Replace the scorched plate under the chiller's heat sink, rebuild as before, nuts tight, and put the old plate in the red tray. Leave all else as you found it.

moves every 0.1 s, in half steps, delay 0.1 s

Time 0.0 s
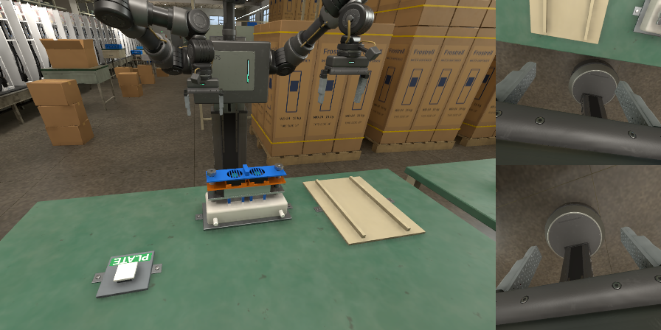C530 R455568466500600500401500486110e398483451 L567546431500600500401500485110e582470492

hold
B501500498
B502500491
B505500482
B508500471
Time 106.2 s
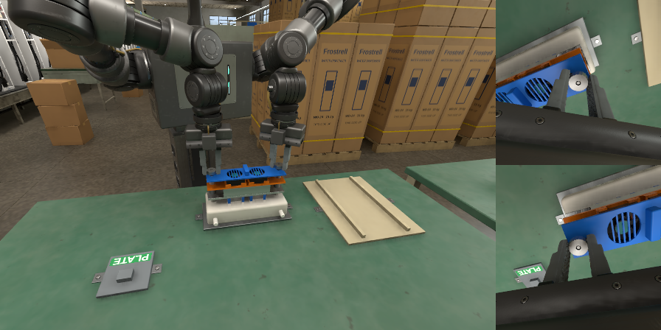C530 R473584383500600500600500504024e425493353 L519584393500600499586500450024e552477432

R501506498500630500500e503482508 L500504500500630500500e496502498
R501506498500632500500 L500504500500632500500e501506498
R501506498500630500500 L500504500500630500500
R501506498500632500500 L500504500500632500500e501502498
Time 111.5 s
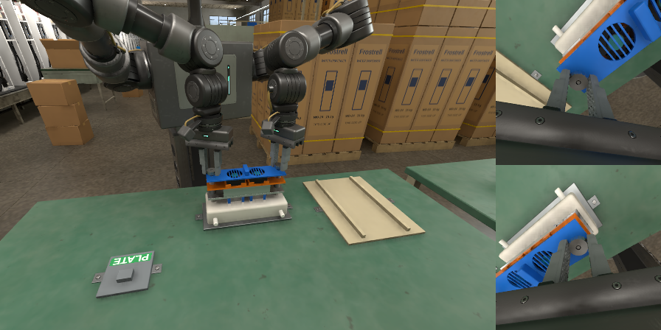C530 R473584383500600500404500528025e426485357 L520584393500600500435500576024e563493430

R501500498500622500500 L500500500500620500500
R501500498500624500500 L500500500500624500500e488480502
R501500498500626500500 L500500500500624500500
R501500498498626499500e501504498 L500500500500624500500
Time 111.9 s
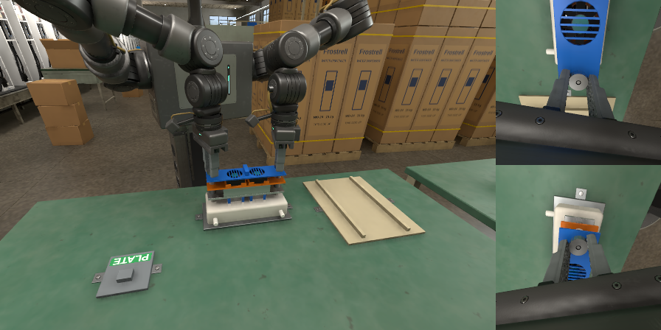C530 R473584383500600500454500589025e425486356 L520584393500600500510500600024e562490431

R501500498498624499500 L500500500500624500500
R501500498500624500500 L500500500500624500500e486480503
R501500498500624500500 L500500500500624500500
R501500498498624499500e502502501 L500500500500622500500
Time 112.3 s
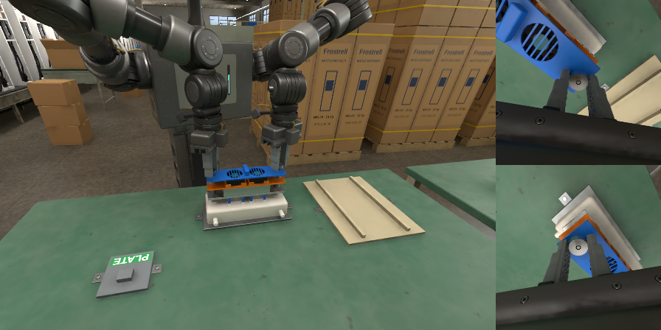C530 R473584383500600501535500593025e425488355 L519584393500600500580500560024e560487431

R501500498498626499500 L500500500500624500500
R501500498500624500500 L500500500500624500500
R501500498500624500500 L500500500500624500500e486480503
R501500498499624502500 L500500500500624500500
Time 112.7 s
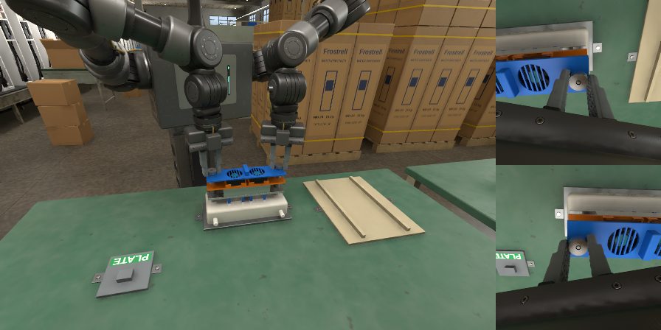C530 R473584383500600500593500536025e425489354 L519584393500600500598500480024e557484432

R500500500499624502500e504502500 L500500500500624500500
R500500500500624500500 L500500500500624500500
R500500500500624500500 L500500500500626500500
R500500500499624502500e503504499 L500500500500624500500e481480503
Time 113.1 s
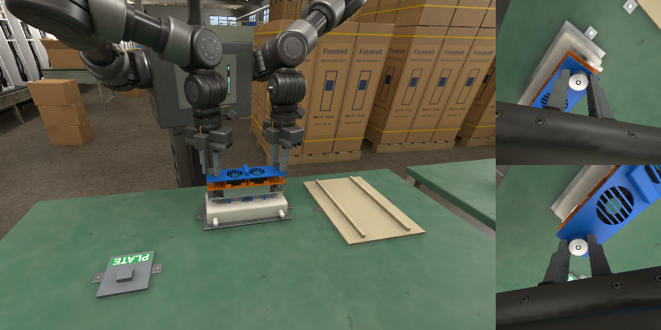C530 R473584383500600500589500455025e425490354 L519584393500600500551500414024e554480432

R501500498499626502500 L500500500500624500500
R501500498500624500500 L500500500500624500500e495494502
R501500498500624500500 L502500501500624500500
R501500498500620500500e501504498 L500500500500620500500
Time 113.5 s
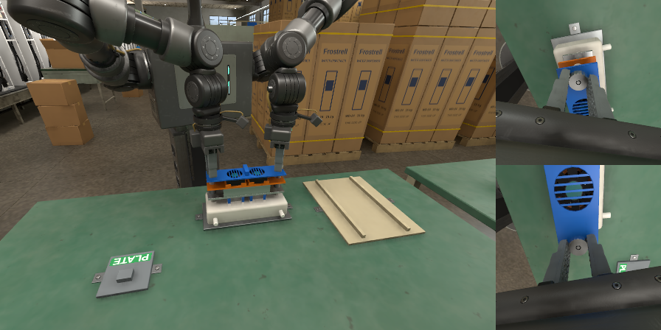C530 R473584383500600500526500404025e425492353 L519584393500600500470500405024e552477432

R500500500500608500500 L500500500500608500500
R501500498500588500500 L500500500500588500500
R501500498500554500500 L500500500500554500500
hold
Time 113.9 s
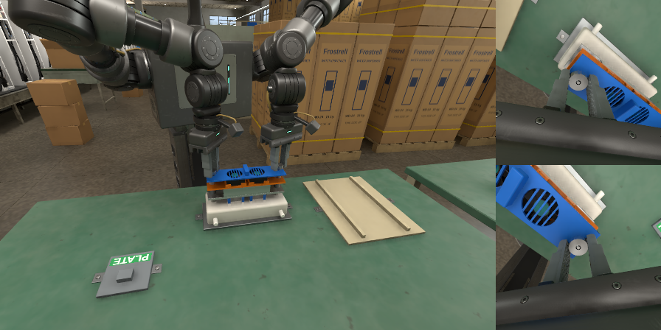C530 R473584383500600500460500408025e425493353 L519584393500600500417500444024e550475432

hold
hold
R501500498500500500510 L500500500500500500510
hold
hold
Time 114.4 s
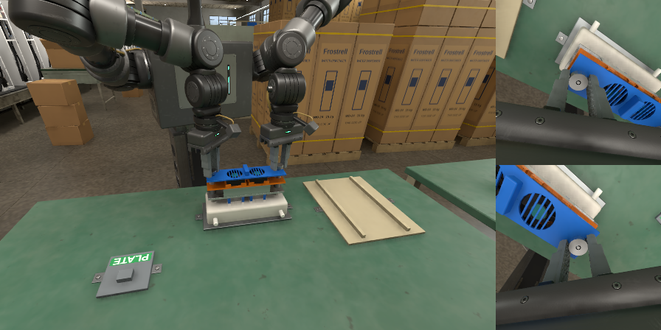C530 R473584383500600500455500410025e425493353 L519584393500600500415500448027e550475432

hold
hold
hold
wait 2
R499500502500482500500 L500500500500484500500
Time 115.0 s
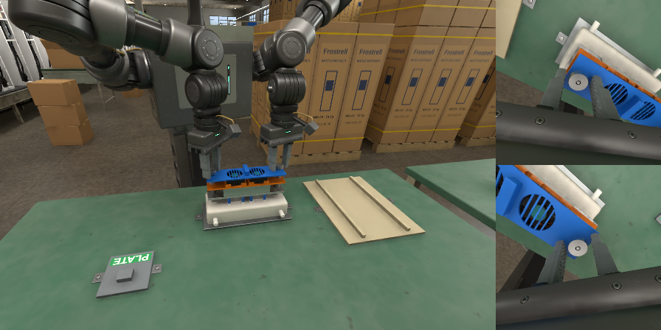C530 R473584382500600500456500410035e425493353 L519584393500600500415500448034e550475432

R499500502500454500500 L500500500500454500500
R502500501500422500500e500490504 L500500500500422500500
R502500501500398500500 L500500500500396500500
R500498500500384500500 L500500500500384500500
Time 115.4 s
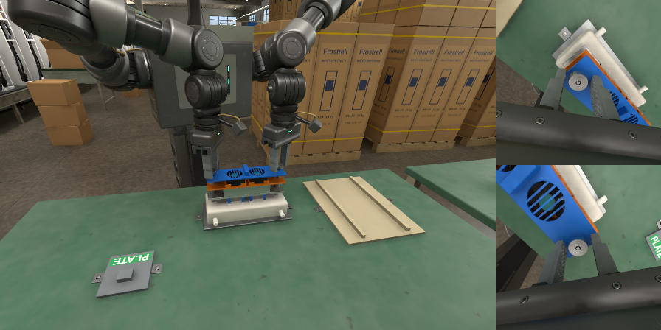C530 R473584383500600500490500400035e425492353 L519584393500600500438500421034e551476432

R497500501500378500500 L500500500500378500500
R500500500500374500500e500492504 L500500500500376500500e516514498
R500500500500376500500 L500500500500376500500
R500498500500376500500 L500498500498376499500
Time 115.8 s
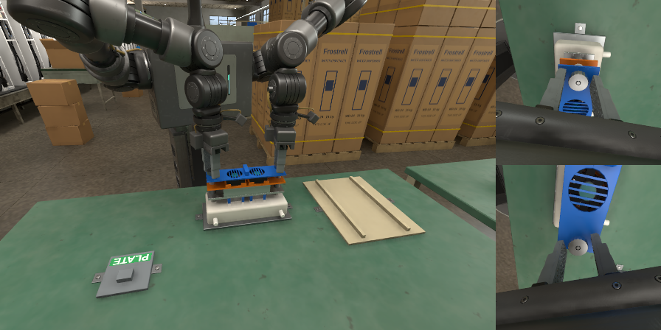C530 R473584383500600500566500425035e425491353 L519584393500600500516500401034e555480432

R500500500500376500500e500492504 L500498500498376499500
R500500500500376500500 L500500500500376500500
R500500500500376500500 L500502500500376500500e510516498
R500500500500376500500 L500500500500376500500
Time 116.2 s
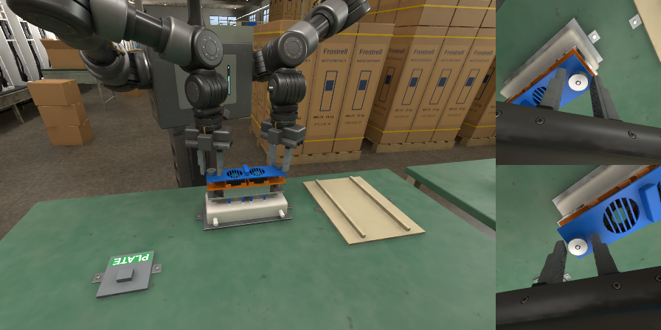C530 R473584383500600500600500499035e425490354 L520584393500600500584500446034e558484432

R500500500500376500500 L500500500500376500500
R500500500500376500500e502490505 L500500500500376500500
R500500500500376500500 L500500500500376500500
R500500500500376500500 L499500502500376500500e508514497
